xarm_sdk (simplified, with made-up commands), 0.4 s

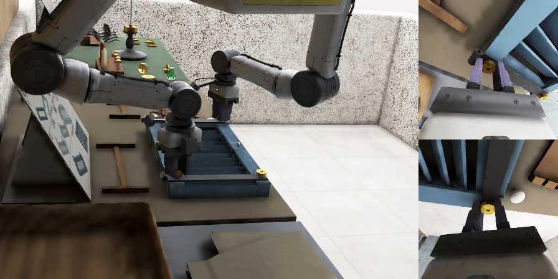R 404 -204 862, 0 0 -100, 100 1 0, 24. L 89 136 867, 0 0 -100, 10 -99 0, 24. Base. Camera -943 767 1412, 77 -53 -36, -54 -84 9
right.set_servo_cartesian([404.2, -203.9, 862.3, -179.7, 0.0, 90.8])
right.set_gripper_position(220)
left.set_servo_cartesian([89.1, 135.9, 866.6, 179.8, 0.1, 5.9])
left.set_gripper_position(221)
base.move(0.0, 0.0, 0.0)

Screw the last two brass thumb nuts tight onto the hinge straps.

right.set_servo_cartesian([405.3, -203.3, 862.2, -179.8, 0.2, 37.9])
right.set_gripper_position(185)
left.set_servo_cartesian([90.0, 135.7, 867.6, 179.8, -0.3, -47.1])
left.set_gripper_position(185)
base.move(0.2, -0.1, 0.0)
